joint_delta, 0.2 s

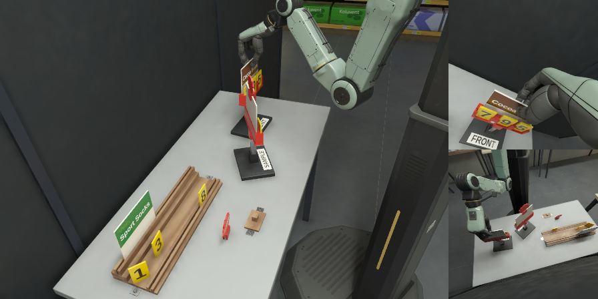R joints 2 6 127 12 -93 -12, 567 47 293, 7 3 -100, 96 26 8, 3, tips 18 43 148, 32 63 150, 8 66 150, -14 52 67. Torso joints 734. Base. Camera -335 878 843, 63 -48 -62, -64 -77 -6

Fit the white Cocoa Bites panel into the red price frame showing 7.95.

R496520518498464510516t501491501i500513500m500510500r500498506 B500500500
